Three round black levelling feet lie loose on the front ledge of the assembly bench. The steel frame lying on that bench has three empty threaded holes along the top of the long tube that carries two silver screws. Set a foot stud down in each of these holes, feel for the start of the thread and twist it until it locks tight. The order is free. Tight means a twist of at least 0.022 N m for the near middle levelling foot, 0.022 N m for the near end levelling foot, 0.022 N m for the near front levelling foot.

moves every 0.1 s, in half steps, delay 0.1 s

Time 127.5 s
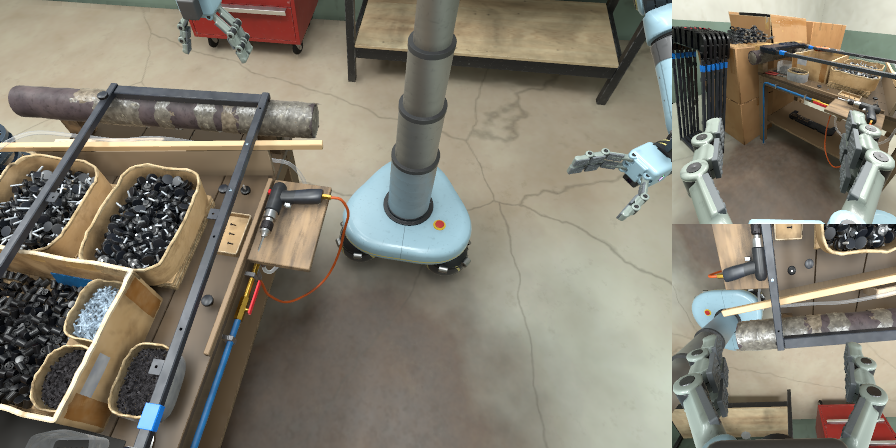C558 R431631438500600499402500520104e404556512 L611666372409508458458496591104e653622463

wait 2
R494500497499496501500
R487502493497490503500e501514501
R480506489496482504500e504530504
R473510486495474506500e506540505
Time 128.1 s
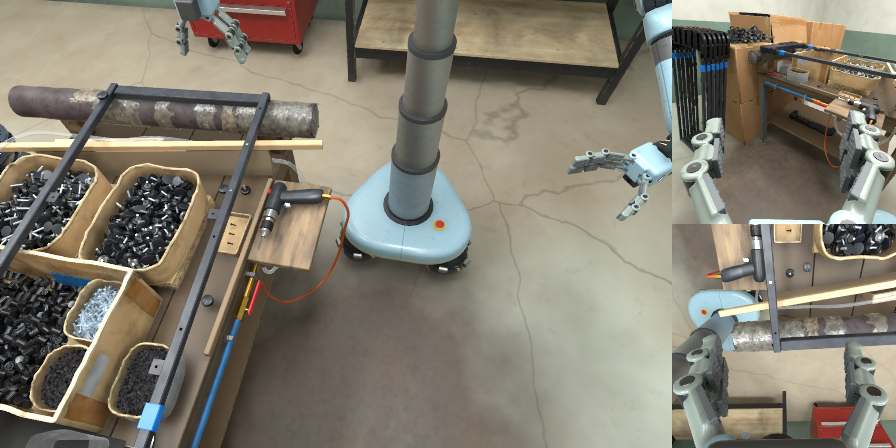C558 R428631437498600498401499513104e405558512 L611667372409508458458496591104e653622463

R464512483496468507500
R458514480496464510500
R455518481496458513500
R453522481498454514500
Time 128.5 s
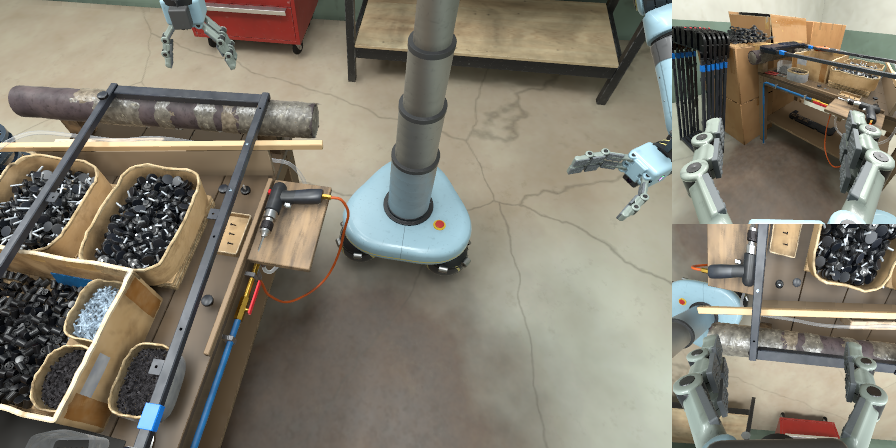C558 R421634433494600494401494491104e406567514 L611667372409508458458496591104e653622463

R454526482502450513500
R455530483505448513500
R458536486506446514500
R466540490509446514500
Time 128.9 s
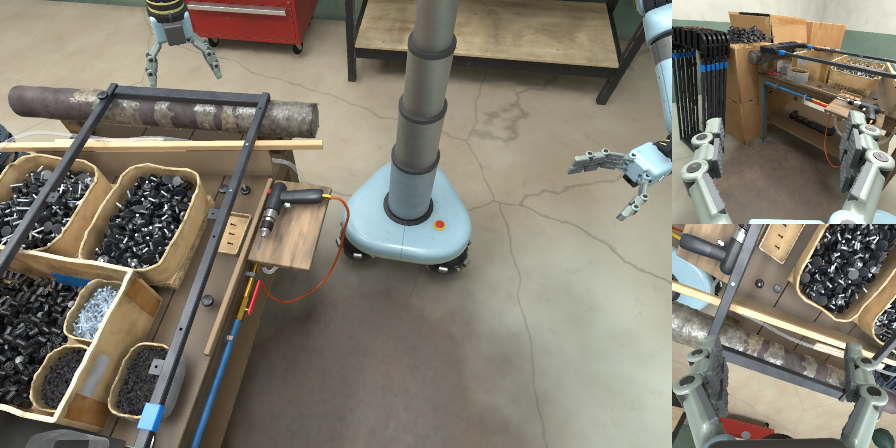C558 R411641429487599493414485452104e412584513 L611667372409508458458496591104e653622463

R473542491513446512500
R480542492516446509500
R488544495519446506500
R497542494519448504500
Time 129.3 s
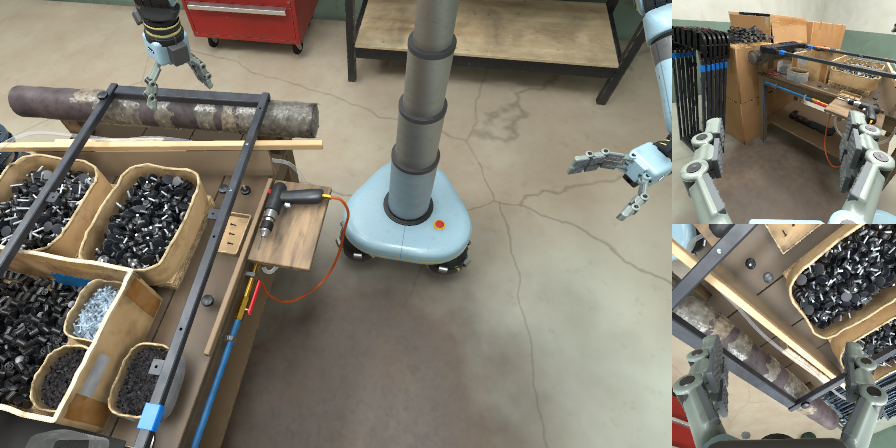C558 R406649428483598497440487421104e420599509 L611667372409508458458496591104e653622463

R504540496518452501500
R510538495518456498500
R513534495518460498500
R514528494515464498500
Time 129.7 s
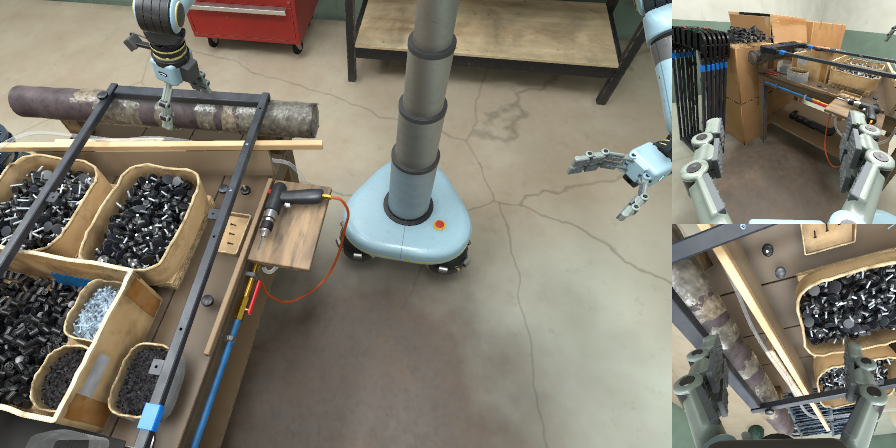C558 R407657427483598505468499405104e428610502 L611667372409508458458496591104e653622463

R515522495511470497500
R513516498508478497500
R508510500506486497500
R504504498503494500500
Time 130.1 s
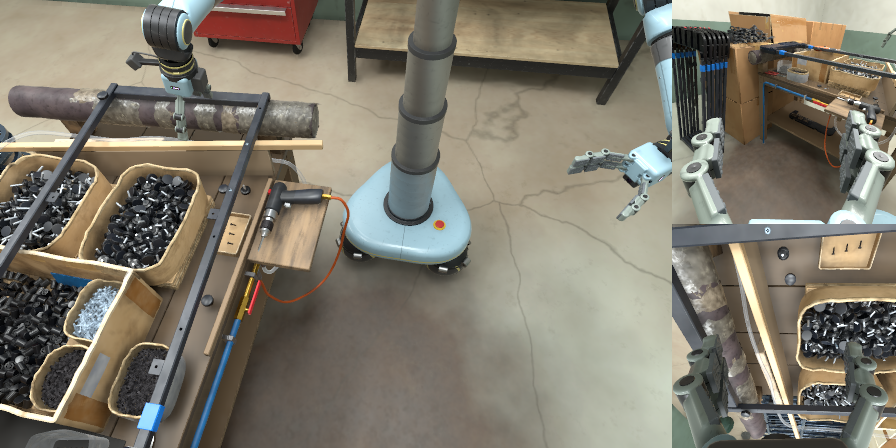C558 R410661426484598509484506402104e433614499 L611667372409508458458496591104e653622463

R501500499
hold
hold
hold
R500546500500500500460
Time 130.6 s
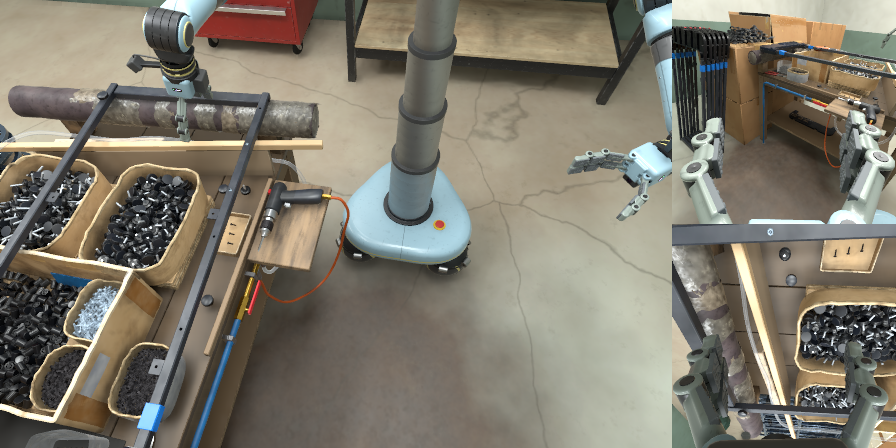C558 R410661426484598509485507401104e434615498 L611667372409508458458496591104e653622463

R501590501500500500460
R503604503500500500460
R501588501500500500460
R500582500500500500460
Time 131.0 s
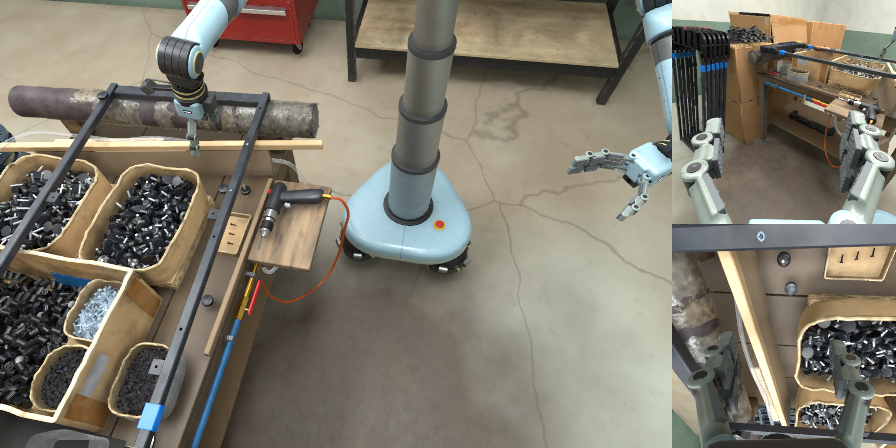C558 R410677426484598510485507401077e440619497 L611667372409508458458496591104e653622463

R500580500497500500468
R501582501
R501582501
R501580501
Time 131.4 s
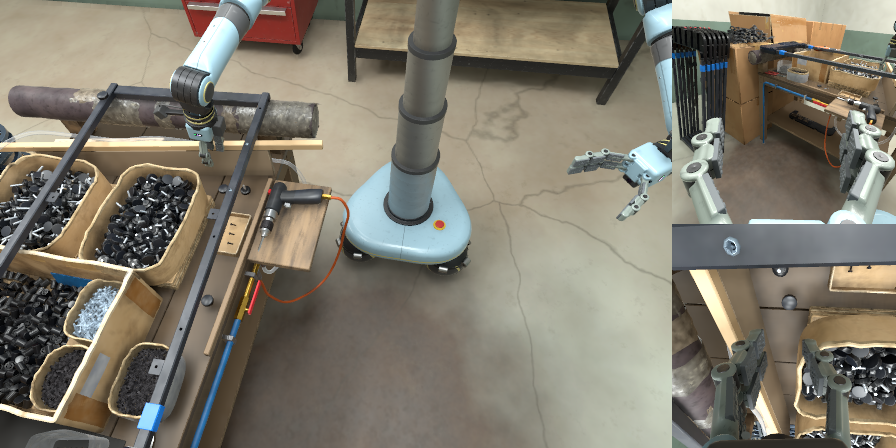C558 R410696426484598509485507401038e447624493 L611667372409508458458496591104e653622463

R501580501
R501582501
R501576501
R501548499
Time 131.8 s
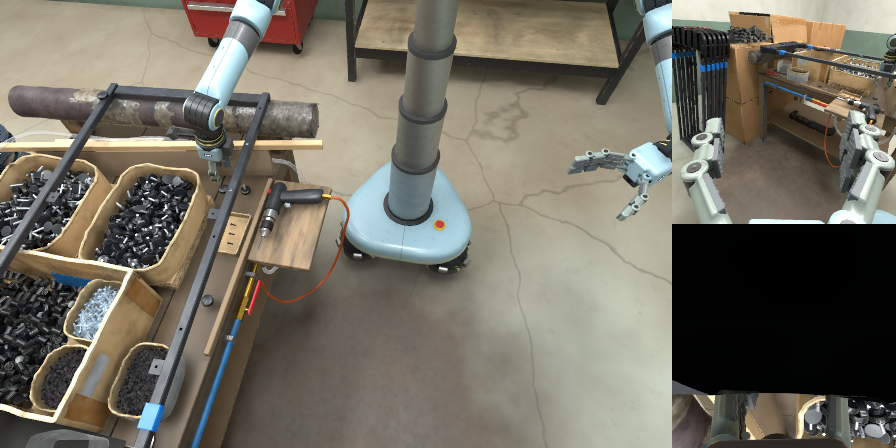C558 R410711426485598509485507401038e451625488 L611667372409508458458496591104e653622463

hold
hold
R500500503
R499506501
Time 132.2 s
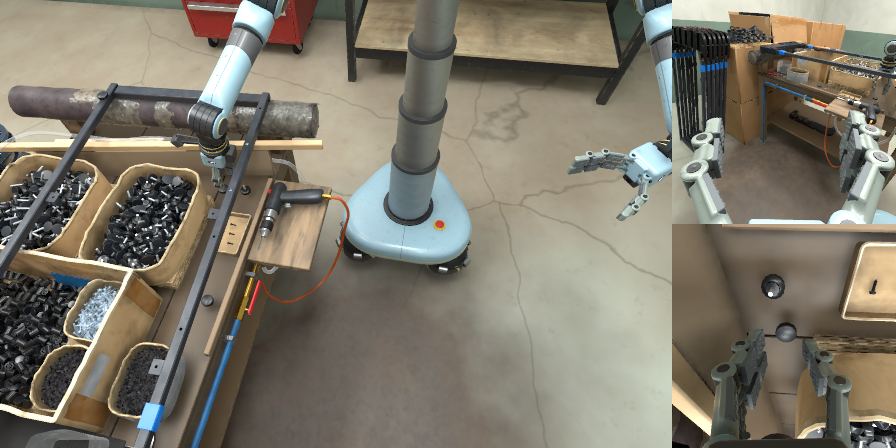C558 R410715426484598509485506401038e453626485 L611667372409508458458496591104e653622463

R492528503
R487550502
R487556502
R493546499
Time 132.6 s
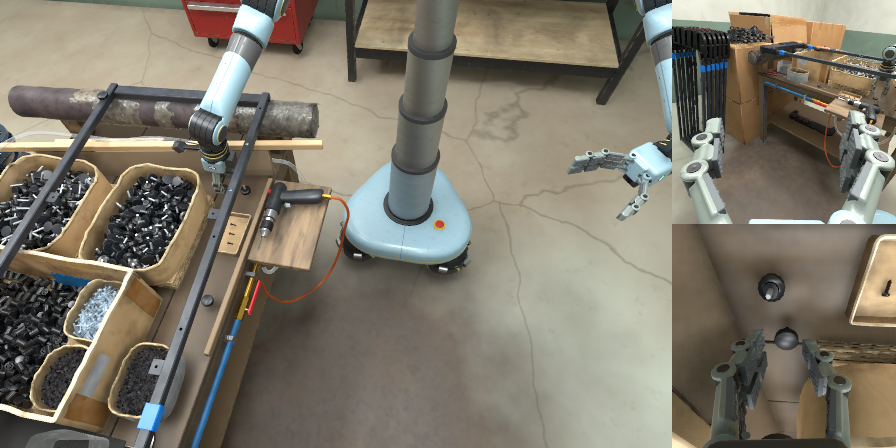C558 R408722426484598509485507401038e453625481 L611667372409508458458496591104e653622463

R497528500500498500500
R501514501
R501506501
hold
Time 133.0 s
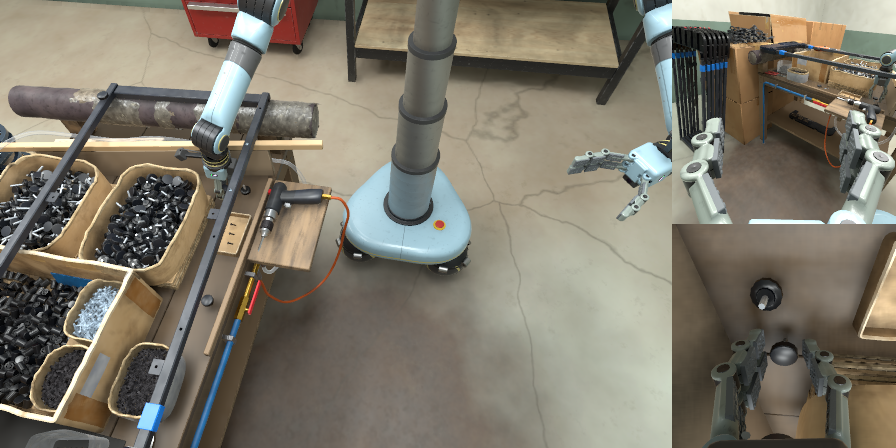C558 R408728426484598509486507401038e453622472 L611667372409508458458496591104e653622463

hold
R499498499500500500480
hold
hold
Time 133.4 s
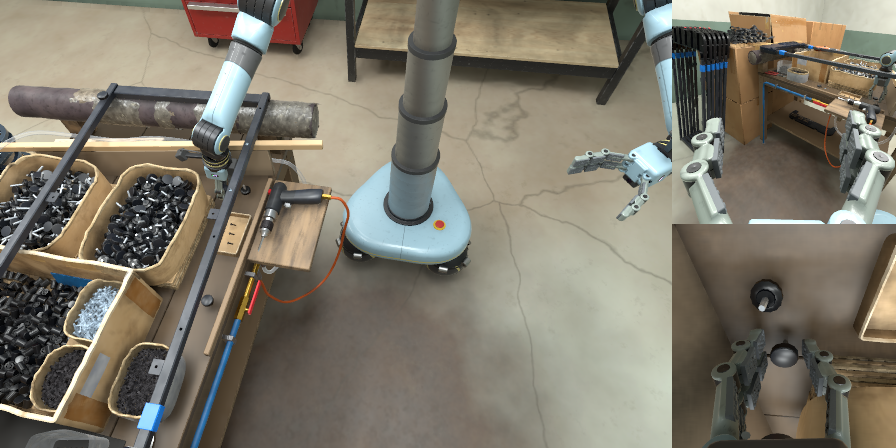C558 R408728426484598509486507401029e453622471 L611667372409508458458496591104e653622463

hold
hold
hold
hold
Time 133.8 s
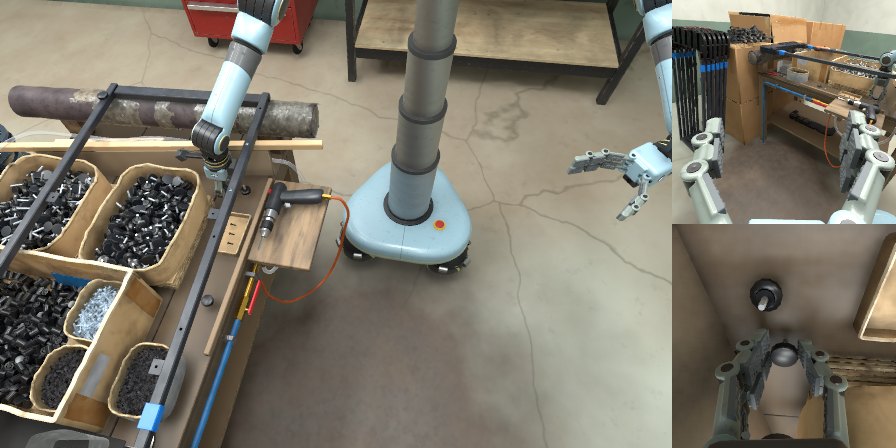C558 R408728426484598509486507401028e453622471 L611667372409508458458496591104e653622463

hold
R500480500
R504458498
R508442500
R511434500
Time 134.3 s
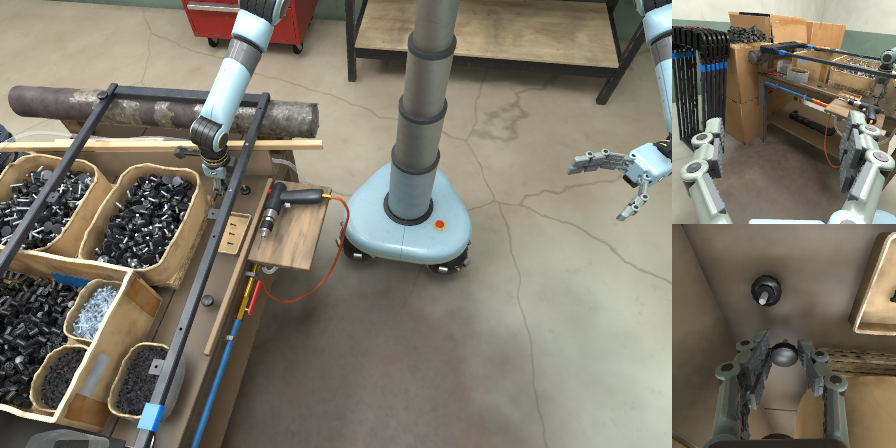C558 R408722426484598509486507401028e453625480 L611667372409508458458496591104e653622463

R508422500
R507408501
R503396503
R500390503
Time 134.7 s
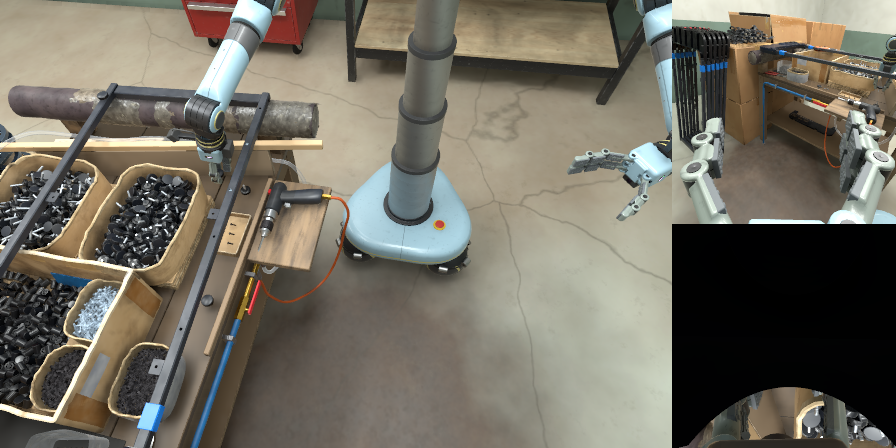C558 R410708426484598508486506401028e451625489 L611667372409508458458496591104e653622463

R499388501
R500388500503502500500
R500388500
R505394507501500499500
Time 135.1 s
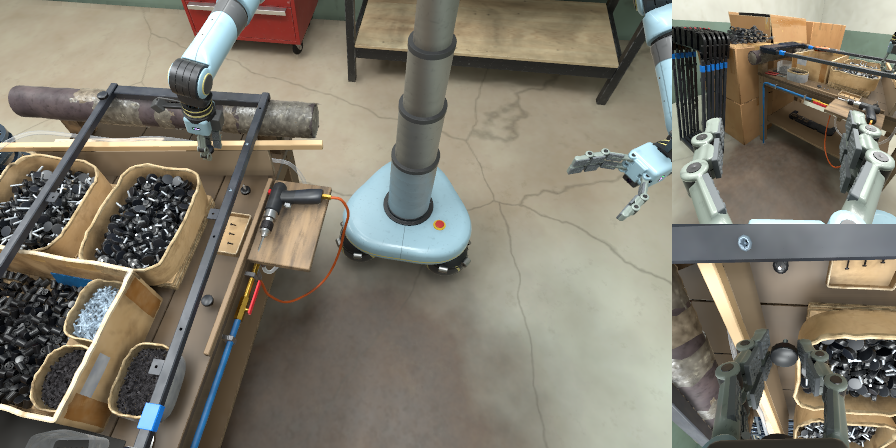C558 R410685426484598509486506401028e443622497 L611667372409508458458496591104e653622463

R524418527501492501500
R549446553502484504500
R572474578502478504500
R589490593501474501500
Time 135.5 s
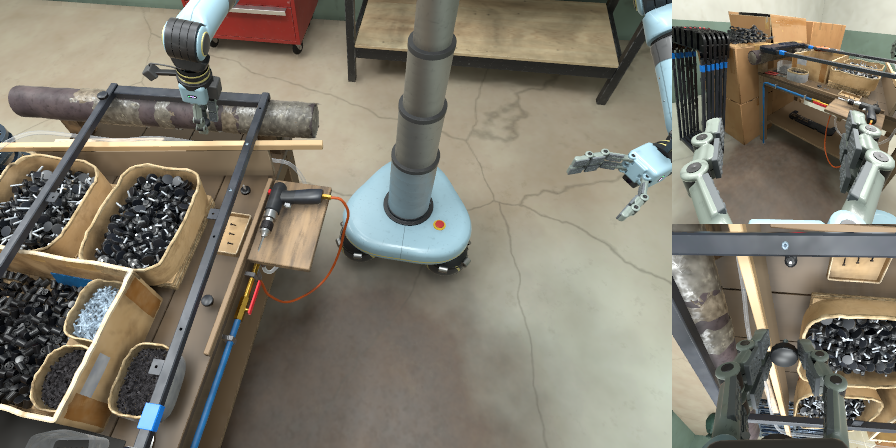C558 R415668431481598508491506401028e437617505 L611667372409508459458496591104e653622463

R594500598501472499500
R593502597503470494500
R583512584504474493500
R568522568501480493500
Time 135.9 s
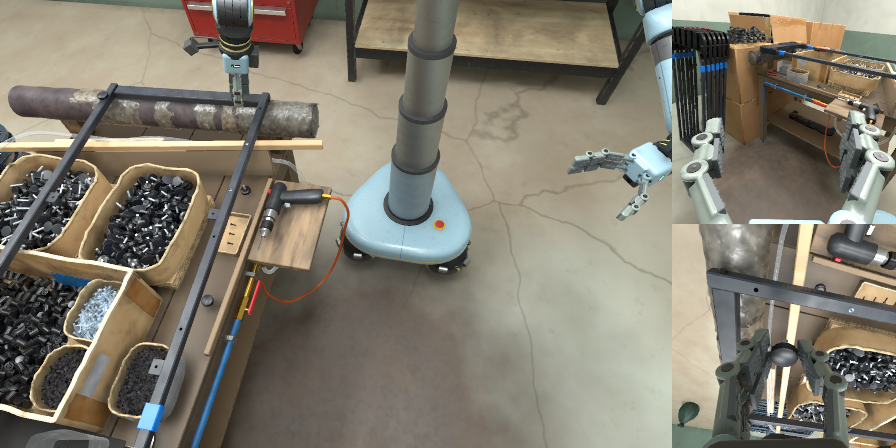C558 R435667452480598504513507401028e438611531 L611667372409508459458496591104e653622463

R540520539500488494500
R515508516
hold
hold
